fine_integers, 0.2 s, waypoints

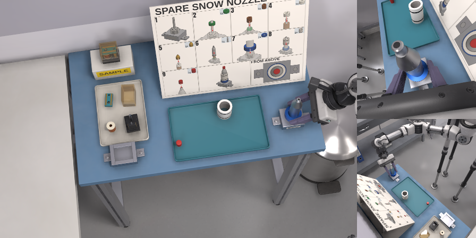R 717 -278 915, 17 66 -73, 97 -25 0, 45. Camera 218 137 2465, 35 -6 -94, -28 -96 -4
71695,-27837,91527,-20270,-15729,-8026,4523

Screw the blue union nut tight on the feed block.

71649,-27836,91528,-20760,-15254,-8220,3931
